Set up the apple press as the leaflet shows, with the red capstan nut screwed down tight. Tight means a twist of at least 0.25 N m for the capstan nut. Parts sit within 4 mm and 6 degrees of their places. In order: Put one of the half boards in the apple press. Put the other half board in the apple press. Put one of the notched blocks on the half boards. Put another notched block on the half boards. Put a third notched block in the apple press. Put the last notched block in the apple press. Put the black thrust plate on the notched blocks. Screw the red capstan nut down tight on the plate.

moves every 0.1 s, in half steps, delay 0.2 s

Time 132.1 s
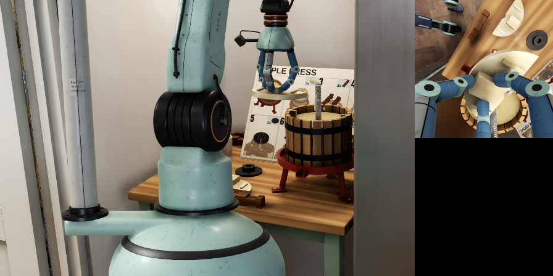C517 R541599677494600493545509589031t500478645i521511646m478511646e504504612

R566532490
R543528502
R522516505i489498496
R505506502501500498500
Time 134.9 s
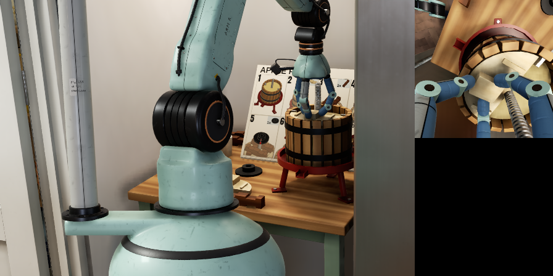C517 R559616677500600500547500588031t500478645i521512646m478512646e513509617

hold
R500500500
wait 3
Ri488497496
hold
Rt500502499i493498497m507498497
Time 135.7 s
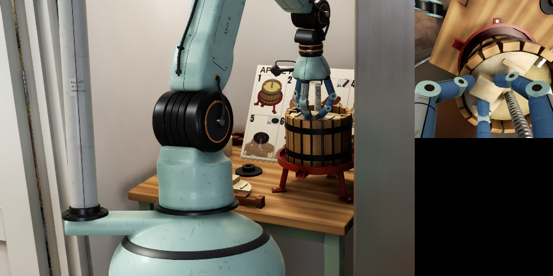C517 R559616677500600501547500588033t500478645i522512646m477512646e513509617

Rt500501500i499500500m501500500
R500500500t500498500i501501500m499501500
Rt500497500i502501500m498501500
Rt500498500
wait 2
R500498500m501500500
R500492500t500497500i502501500m498501500
R500486500t500496500
R496478498498502499500i502501500
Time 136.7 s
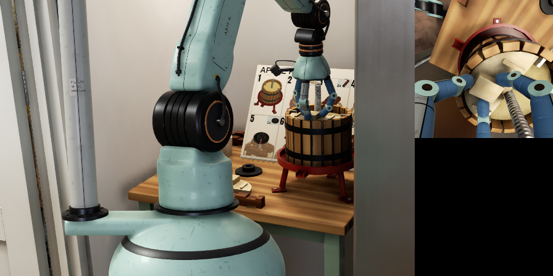C517 R559615677500600501547500588037t500475645i524513646m476513646e513508617

R487468499498508499500t500497501i501501501m499501501
R471464500500518500500t500496501i502502500m498502500
R445474501500530500500m498502500
R421494504500542500500i502502500
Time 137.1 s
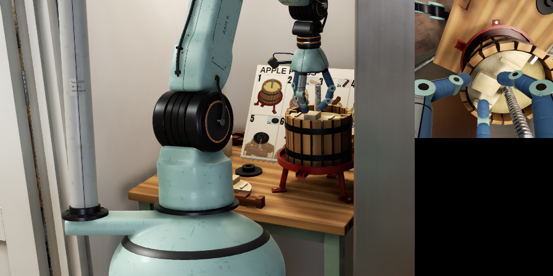C517 R554608677500600500555500583045t500470646i526515646m473515646e509506614

R406516510499558502500
R400532517499568502500
R406548528500572500500
R416560537500572500500t500499500
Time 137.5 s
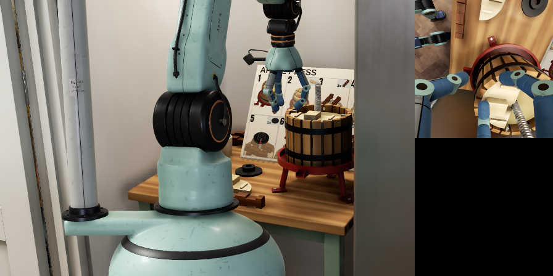C517 R534613679500600500586500551048t500468646i528516646m472516646e502503612

R424572547499568502500
R434582554501556503500
R441590557502538501500
R448590551502520501500
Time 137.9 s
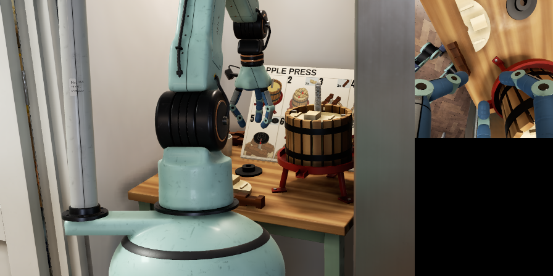C517 R519627688500600499599500511049t500468646i528516646m472516646e500509623

R453586545
R463576534
R471562520
R482542511
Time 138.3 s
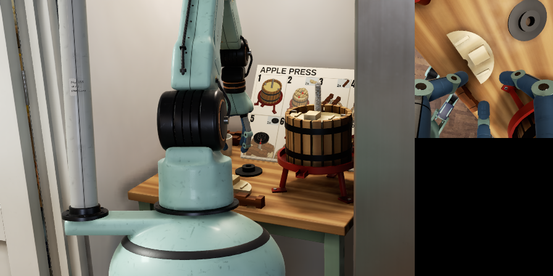C517 R508647698500600499600500503049t500468646i528516646m472516646e499520637

R491520505
R497504501500500500500
hold
hold
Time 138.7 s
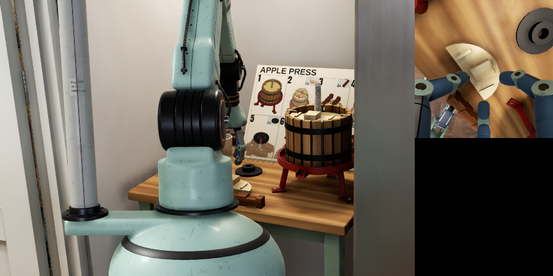C517 R506651699500600499600500503049t500468646i528516646m472516646e498524641

R502518501
R502536501501498498500
R501546503
R500548500502498501500
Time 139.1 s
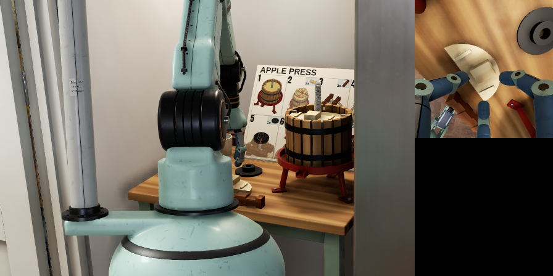C517 R506654699500600499600500503049t500468646i528516646m472516646e498526642

R500542500
R500530500t500505500i496497500m504498500
R500518500t500511500i490494500m510495500
Rt500511500m510495500
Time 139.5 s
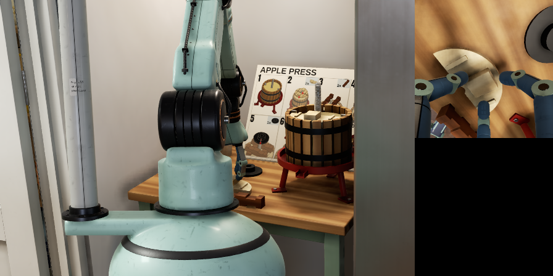C517 R506664699500600500600500504044t500470646i526515646m474515646e499531646

R500502500t500501500i498499500m501499500
Rt500501498i498499498m503497497
Rt500505497i493496496m508494495
Rt500508497i491495495m510493495
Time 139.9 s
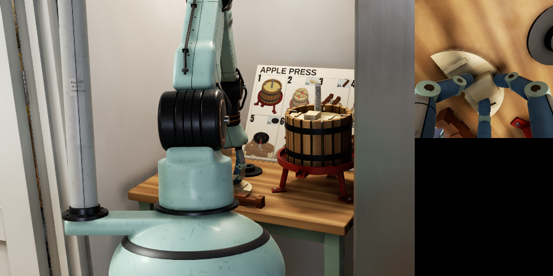C517 R506664699500600500600500504035t500474646i521512646m478513646e499532647

Rt500509497i491495496
Rt500507498i494497498m507494498
Rt500505498i497498499m505495498
hold
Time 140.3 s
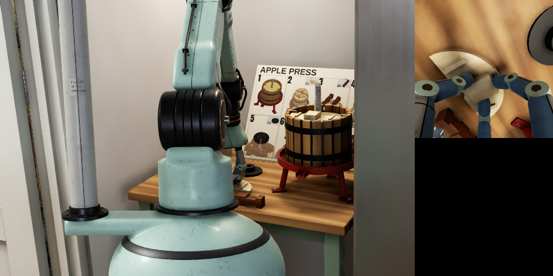C517 R506664699500600500600500504032t500475646i519511645m479513645e499532647

R500496500m506494498
R500476500
R502450501
R504424502
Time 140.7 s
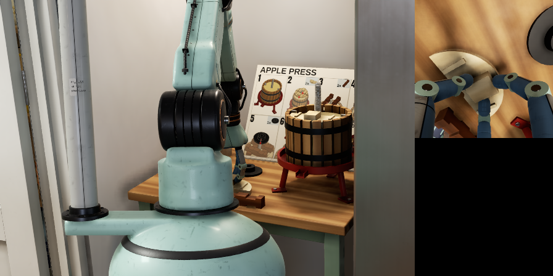C517 R506661699500600500600500504032t500475646i519511645m478513646e499531646

R505408502
R512392508501500498500t500507498i495497498m507493496
R519380511503500497500t500508498i494497498m508492496
R528378515505502498500t500508497m509492495
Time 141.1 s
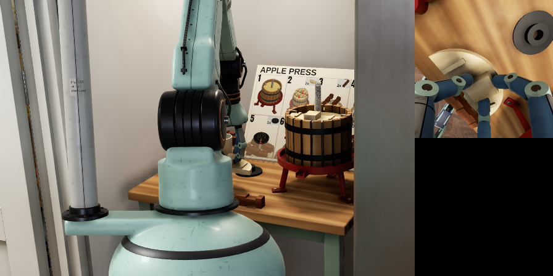C517 R508643700500600501600499504032t500475646i519511645m478513646e498520637

R538382522505502498500
R553392528503500497500
R568404533503500497500m509492496
R586422539505500498500
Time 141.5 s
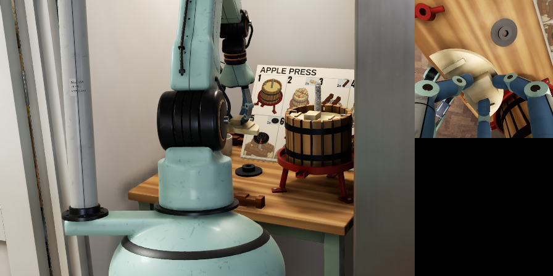C517 R518614706502600506600497503032t500475646i519511645m479513646e499512627

R599442538503500497500
R614464529503500497500
R622480517
R622490491
